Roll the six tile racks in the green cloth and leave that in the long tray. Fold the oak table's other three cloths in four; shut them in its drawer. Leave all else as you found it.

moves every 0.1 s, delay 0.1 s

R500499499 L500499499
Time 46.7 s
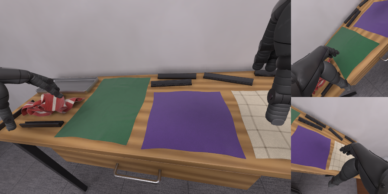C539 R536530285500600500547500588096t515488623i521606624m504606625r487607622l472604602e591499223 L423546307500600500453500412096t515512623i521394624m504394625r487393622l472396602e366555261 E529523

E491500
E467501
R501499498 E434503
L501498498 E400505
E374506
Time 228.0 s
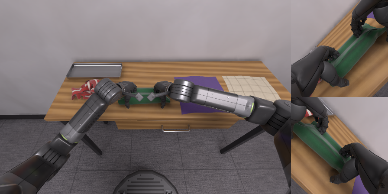C552 R517631347494600508472491596080t515499624i521594626m504594626r487595622l473594608e601584292 L481631347506600507474509404081t515501624i521406625m504405626r487405622l472406607e419618272 E500550

R500499495 L500499494
R500499495 L500499494m500502499
R500499494 L500499494
R500499494 L500499494m499500500
R500499493 L500499494
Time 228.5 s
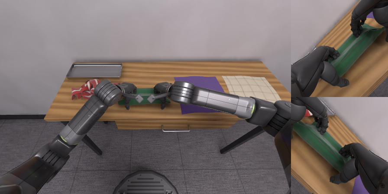C552 R517631345494600508472491596081t515499624i521595626m505594626r487595622l473594608e601584291 L481631345506600507474508404080t515501624i521405625m504407625r487405622l472406607e418619271 E500550

R499499493i500499500 L500499494m500499500
R499499493 L500499494
R499499494i501499499 L500499494i500502501
R500498494 L499498494
R500497495i501499500 L499497494
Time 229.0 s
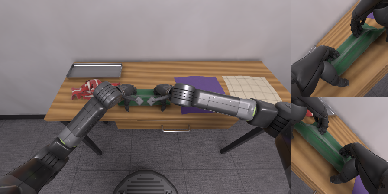C552 R516631343494600508472491596080t515499624i521595625m505594626r487595622l473594608e602585291 L481631343506600507474508404081t515501624i521405626m504406625r487405622l472406607e418619270 E500550

R500496495 L500496494i500502500
R500496495i500499501 L500496495
R500495495i499500500 L500495495
R500495495 L500495495
R500495495 L500495495i500499500
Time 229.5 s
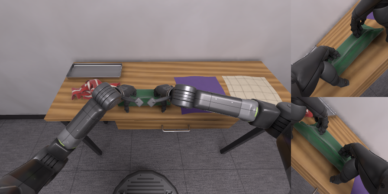C552 R517629341494600507472491596080t515499624i521594625m505594626r487595622l473594607e602584290 L481629340506600507474508404080t515501624i521407626m504406625r487405622l472406607e418620269 E500550

R500496495 L499496496
R500497495 L499498496
R499498495 L500498495
R499499495 L500499494
R500499494 L500499494
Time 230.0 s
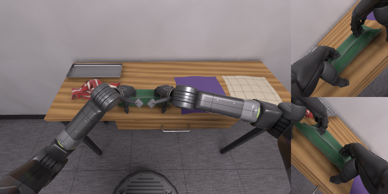C552 R516628339494600507472491596080t515499624i521594625m505594626r487595622l473594607e603584290 L481628338506600507474508404080t515501624i521406626m504406625r487405622l472406607e417620269 E500550

R500499495 L500499495
R500499496 L500499496
hold
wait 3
R500500500
R500500501 L500499501
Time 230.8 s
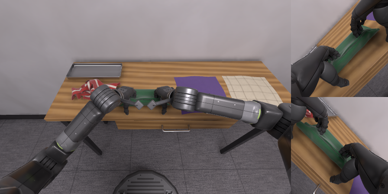C552 R517628337494600507472491596080t515499624i521594625m505594626r487595622l473594607e603585290 L481628337506600507474508404080t515501624i521406626m504406625r487405622l472406607e417620268 E500550

R500500502 L500500502
R500500502 L500501503
R500501502 L499501502
R500501502 L499501502
R499502501
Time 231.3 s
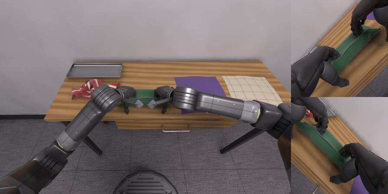C552 R517629339495600507472491596080t515499624i521594625m505594626r487595622l473594607e603585290 L481629338506600507474508404080t515501624i521406626m504406625r487405622l472406607e417620268 E500550

R499501501 L500501501
R500501500
R500501500 L500501500
R500502500 L500502500
R500503500m499500500 L500502500
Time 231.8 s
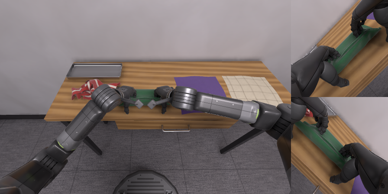C552 R517630339494600508472491596080t515499624i521594625m505594625r487595622l473594607e603585290 L481630339506600507474508404080t515501624i521406626m504406625r487405622l472406607e417620268 E500550

R500499499 L500498499
hold
hold
hold
hold
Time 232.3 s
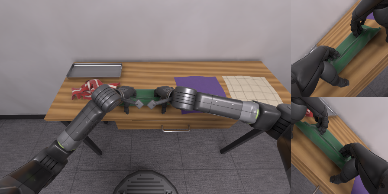C552 R517630339494600508472491596080t515499624i521594625m504594625r487595622l473594607e603585290 L481630339506600507474508404080t515501624i521406626m504406625r487405622l472406607e417620268 E500550

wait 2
L500500500
hold
R500500499 L499501500
R500500500 L499501500
R500500501 L499502501
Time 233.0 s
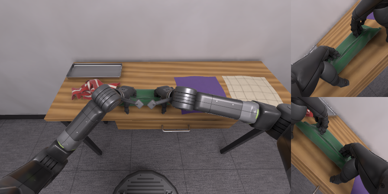C552 R517630339494600508472491596080t515499624i521594625m504594625r487595622l473594607e603585290 L481630339506600507473508404080t515501624i521406626m504406625r487405622l472406607e417620268 E500550

R500500503 L500502502
R500501504 L500501504
R500501505 L500501504m499500501
R500500505 L500501505
R500500505m500501500 L500501505
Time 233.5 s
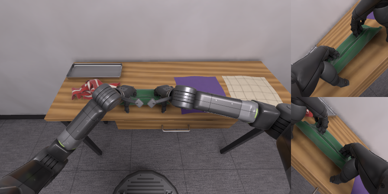C552 R517630341494600508472491596080t515499624i521594625m504594625r487595622l473594607e602585290 L481630341506600508474509404080t515501624i521406626m504406625r487405622l472406607e418620269 E500550

R499500504 L499501505
R499500504 L499500504i500499499
R499500504 L500499504
R500499504 L500499504
R500499504 L500499504
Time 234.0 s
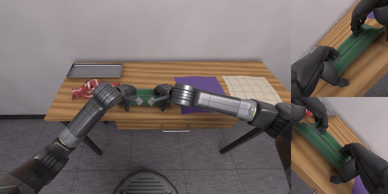C552 R517630343495600507472491596080t515499624i521594625m504595625r487595622l473594607e602585291 L481631343506600507474508404081t515501624i521405625m503406626r487405622l472406607e418619270 E500550

R500500504 L500500504i500501501
R499501503 L500501503
R499501503 L500501503
R499501503 L500501503
R500501504 L500500504
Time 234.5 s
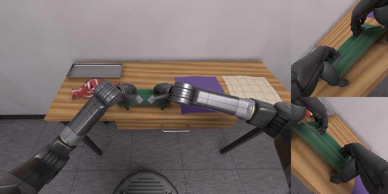C552 R517631345495600507472491596080t515499624i521594625m504595625r487595622l473594607e601585291 L481631345506600507474508404080t515501624i521406626m503406626r487405622l472406607e419619271 E500550

R500500504 L500501504
R500500504 L499501504
R500500504 L499501504
R500500504 L499500504r500500499
R500501504r500500499 L500501504
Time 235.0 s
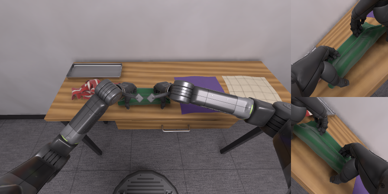C552 R516631347494600508472491596080t515499624i521594625m504594625r487595622l473594607e600585292 L481632347506600507474508404080t515501624i521406626m503406626r488406622l472406607e419619272 E500550

R500501504 L500501504
R500500504 L500501504m501500500
R500500505 L500501504
R500500505r501501500 L500501505
R500500504 L499500505r500498501
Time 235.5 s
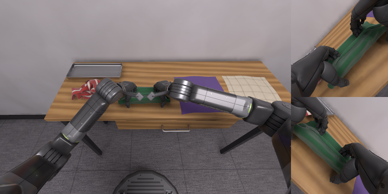C552 R517632350495600508472491596080t515499624i521594625m504594625r488594621l473594607e600585292 L481632349506600507474509404080t515501624i521406626m504406626r488406621l472406607e420618273 E500550

R500500504r500501501 L499500504
R499500504 L499501504m500499499
R499501504r500501501 L500501504
R499501504 L500500504
R500501504 L500500504500500500500
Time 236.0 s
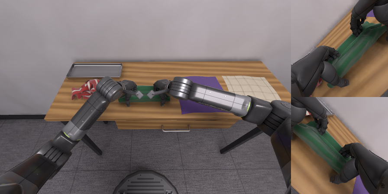C552 R516631352495600508472491596080t515499624i521594625m504594625r488594622l473594607e599585293 L481633352506600507474509404081t515501624i521406626m504405625r488405622l472406607e420618274 E500550

R500500504r500502500 L500500504m500501501
L500500503r499498499
Li500500499
hold
Rm500501501r499500499
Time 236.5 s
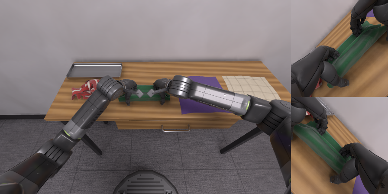C552 R516631353494600508472491596080t515499624i521594625m504594625r488596622l473594607e599585293 L481633353506600508474509404081t515501624i521405625m504406625r487405621l472406607e420618274 E500550

Rt500501500i500497501m500499501r499501499l500498501 Lt500499500i500503500r500501500l500501501
R500499500499499500500t500506500i500494500m500495500r500495500l500495502 L500497500t500493500i500508501m500506500r500505500l500505502
R500496500t500510500r500494500 L500494500t500490500i500508501m500510500r500506500l500504502
R500492501498500500500t500504500i500496500m500495500r500494500l500495501 L500489501499500500500t500495500i500507501m500505500r500506500l500505501
R500487501t500504500i500496500m500495500r500495500 L500484501t500496500i500504500m500505500r500506500l500504500
R500485503498500500500t500501500i500498500m500499500r500493500l500496500 L500481503498500501500t500496500i500502500m500501500r500507500l500505500
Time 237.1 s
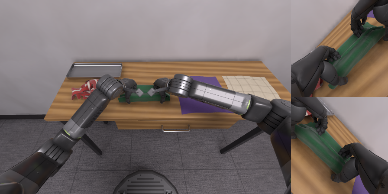C552 R517630353494600506472493596067t515506625i521588625m504588625r487590621l473587610e599584294 L481630353505600507474508404065t515493624i521414626m504413626r487412621l473413610e421616276 E500550

R501484505498500500500t500510500i500495500m500499500r500493500 L499481505t500501500i500499500r500501500l499501499
R503484511498500499500t500502500i500498500m500498500r500498500l500501500 L497483511498500501500t500497500i500502500m500502500r500500501l499496498
R505484517497500499500t500508500i500495500m500496500r500496500l500497500 L494484516497499500500t501487499i500508499m500505499r500499500l499494498
R508484524497501499500t500497500i500501500m500498500r500502500l500502500 L492484523497499500500t500499500i500499500m500501500l499494498
R510484529497501499500 L490484528497499501500i500497500l499496498
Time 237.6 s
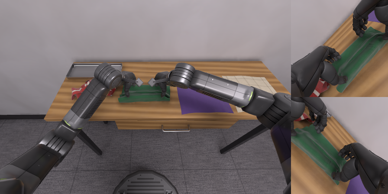C552 R518623358495600502472497596054t515514625i521582625m504584625r487582621l473584610e597579297 L480622358505600503474504403051t515485624i521420625m504418625r487415622l473417611e423611284 E500550

R509485528497501499500 L490486528497500501500i500496500
R508488523 L491489524497499501500
R506492514 L493493515
R503495506500500500500
L499498500
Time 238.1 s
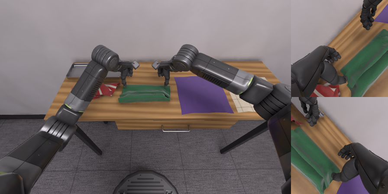C553 R522618369496600498473501596060t515510625i521584625m504584625r487585621l472587609e595575299 L476618369503600498475499403060t515490624i521416625m504416626r487415621l473417611e425605291 E500550

hold
hold
R498500499497503500500t500503500i500496500m500496500r500496500l500497500 L501499499498498499500t500496500i500504500m500504500r500504500
R497500499494505501500t500504500i500495500m500495500r500495500l500496500e493495506 L502499499494496499500i500502500m500501500r500505500l499501498
R496499499490507502500t500504500m500496500l500496500 L504499499490493498500t501486499i500507500m500504499
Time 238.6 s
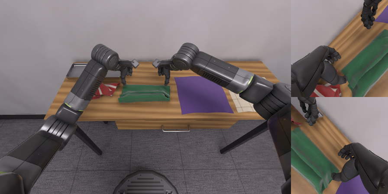C552 R522618369496600497474502596058t515510625i521584625m504583625r487584621l473586610e594575300 L476618369503600498476499403058t515490624i521417625m504417626r487416621l473417611e425605291 E500550

R497499499488508502500t500507500i500497500 L504499499487492497500t500499500i500501500m500501500l500498498e509486513
R496499499486508502500t500501500i500499500 L505499499486492497500t501490499i500506500m500505500l500500499e504481515
R496500499485507502500 L504499499485493497500t500504500i500499500m500501500l500501500e501478516
R495501498485506502500t500498500 L504501498485495497500i500499500e501479516
R496500498485504502500 L503501498485496497500i500498500e502479515
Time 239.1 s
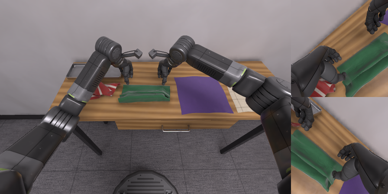C552 R520618368491596475486523596050t515515625i521579625m504579625r487580621l473582610e586573304 L478618368510597476488477403045t515481624i521422625m504421625r487420621l473418609e428596298 E500550

R496501498485503502500 L503502498485498498500e502479514
R497502498485501502500 L503503498485499497500e504479513
R497507497484499502500 L503506497485501497500e506481511
R497510497485498503500 L503509497485502497500e510484510
R497511497487497503500 L502510497487503498500
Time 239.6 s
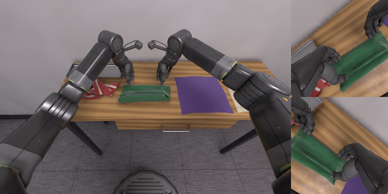C552 R518620366487587452487547587050t515514625i521579625m504579625r487580621l473582610e577572308 L480620366514587453488454412050t515485624i521421625m504421625r487420621l473418609e430587304 E500550

R498509497490497502500 L501509497490503498500
L501504498
R500501498
L500499498500500500500
L500499498
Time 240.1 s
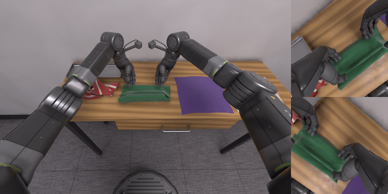C553 R517623365487580442483556581050t515514625i521579625m504579625r487580621l473582610e573572308 L481623365515580442484444418050t515485624i521421625m504421625r487420621l473418609e433586305 E500550

hold
hold
R500500499 L500500499
R500502499 L500502499
R500504499 L500504499
R500505499 L500505499
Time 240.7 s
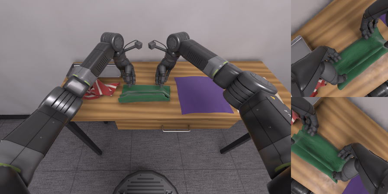C553 R517624365487580442483556581050t515514625i521579625m504579625r487580621l473582610e573573308 L481623365515580442484444419050t515485624i521421625m504421625r487420621l473418609e433586305 E500550

R500505499 L500505499
R500505499 L500505498
R500504498 L500505498
R500499499 L500499499
Rm500502501 Lm499498501
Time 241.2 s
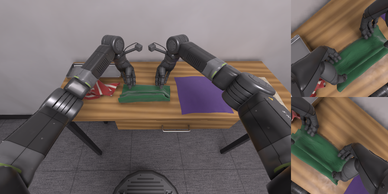C553 R517626365487580442483556581049t515514625i521579625m504577625r487580621l473582610e573574308 L481626365515580442484444418049t515485624i521421625m504423624r487421621l473418609e433587305 E500550

Rm500503501
hold
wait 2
Rm499502500 Lm500498500
hold
R500499500 L499499500
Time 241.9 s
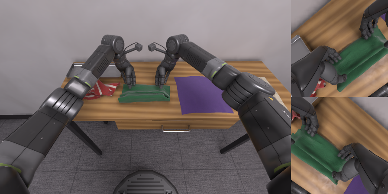C553 R517625366487580442483556581050t515514625i521579625m504580625r487580621l473582610e573574308 L481625365514580442484444419049t515485624i521421625m504421625r487421621l473418609e434587305 E500550

R500500501 L499500502499499500500
R500500502 L499501503
R500501503m501499500 L500501504
R500501504 L500502504m500497501
R500502504 L499503504m500496501
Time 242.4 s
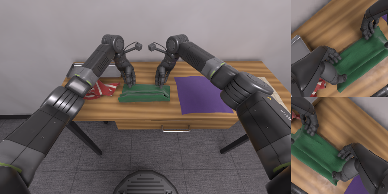C553 R518626367487580442483556581050t515514625i521579625m504580625r487580621l473582610e571573309 L481626367515580442485443419048t515485624i521421625m504424625r487421621l473418609e435585306 E500550

R500502504 L499504504m500494501
R500503503 L499505503
R500498499 L500499499m500491502
R500497498 Lm500490502r500499501
Lm500489502r500499500
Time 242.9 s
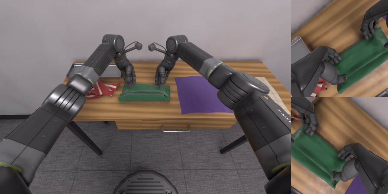C553 R518627368487580442483556581050t515514625i521579625m504579625r487580621l473582610e570573309 L481626368515580442485444419049t515485624i521421625m504423625r487421622l473418609e436584306 E500550

Lm500491502
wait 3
Lm499493502
R500499500t500497500i500504500m500503500r500503500l500503500 L499501498500500500500t500504500i500497500m499489501r500497500l500497500
R499498501502501501500t500495500i500505500m500505500r500505500l500504500 L499501499502500500500t500505500i500495500m499487501r500495500l500495500
R499498501505501501500 L500502500505499500500m499486501
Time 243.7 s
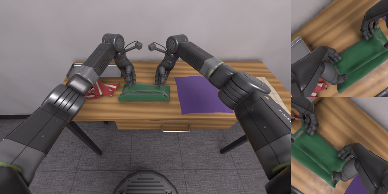C553 R518627368487580442483556581053t515513625i521581625m504581625r487582621l472584610e570573309 L481625368515580442485444418053t515487624i521419625m504419625r487418621l472416609e435584306 E500550

R499498501509502501500i500502500 L500502502508499500500
R499498501511502501500 L501502503511498500500m500496500
R500498501513503501500 L500502503512498499500t500501500m500498500
R500499500513503501500 L500502502513497499500m500505499
R500502500513503501500 L499503502513497499500m501507499
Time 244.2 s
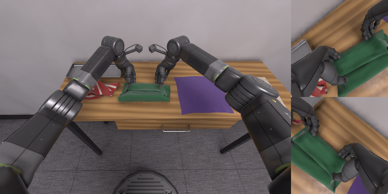C553 R517627370483588456486542590060t515509625i521584625m504584625r487585621l472586610e579576306 L481627370516588456487458410063t515490624i521416625m503408626r487415621l472413609e430590302 E500550

R500505500512503501500 L499506501512497499500
R501507499510502500500 L499506500510498499500m500503500
R500505499507501500500 L499505500508499500500
R500503499504501500500
hold
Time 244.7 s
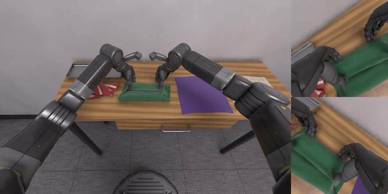C553 R517629371481594472488526596060t515509625i521584625m504584625r487585621l472586610e584579303 L481630372518594473490474404060t515491624i521416625m504415625r487415621l472413609e426596298 E500550

hold
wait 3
R500499499 L500499499
R500500499 L500500499
L500501499
R500501499
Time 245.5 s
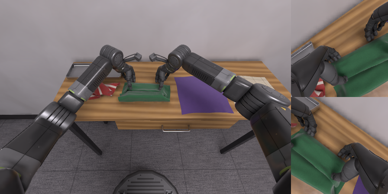C553 R517630371481594473489526596060t515509625i521584625m504584625r487585621l472586610e584580303 L481630372518594473490474404060t515491624i521416625m504415625r487415621l472413609e426596298 E500550

L500501499
hold
R500500499 L500501499
hold
R500501499 L500501499
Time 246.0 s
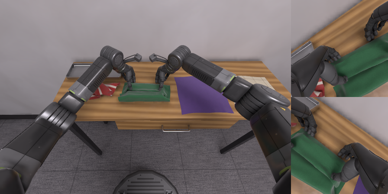C553 R517630371481594473489526596060t515509625i521584625m504584625r487585621l472586610e584580303 L481631372518594473490474404060t515491624i521416625m504415625r487415621l472413609e426596298 E500550

hold
R499501499 L500501499
hold
R500500499 L500501499
R500500499
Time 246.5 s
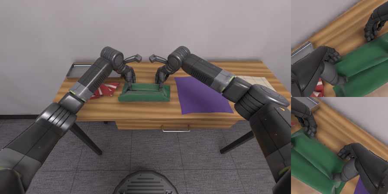C553 R517631371481594473489526596060t515509625i521584625m504584625r487585621l472586610e584580303 L481632372518594473490474404060t515491624i521416625m504415625r487415621l472413609e426597297 E500550

R500501499 L500501499
R500501499
L499501499
R500500499
R500501499 L499501499
